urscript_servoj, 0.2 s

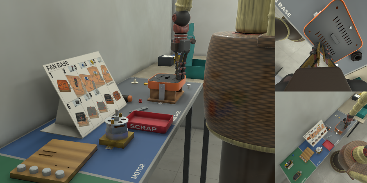R joints 35 27 43 95 0 16 -100, 420 -277 118, 0 0 -100, 90 -43 -1, 7. Torso joints 413. Base. Camera -88 995 414, 49 -83 -27, -86 -51 0
servoj([0.6181, 0.4634, 0.7470, 1.6590, -0.0031, 0.2735, -1.7453])
rq_move(241)
set_torso([0.413])
set_base([0.000, 0.000, 0.0000])

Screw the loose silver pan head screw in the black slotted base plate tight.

servoj([0.6170, 0.4681, 0.7457, 1.6521, -0.0082, 0.2756, -1.3634])
rq_move(254)
set_base([0.000, 0.000, 0.0001])
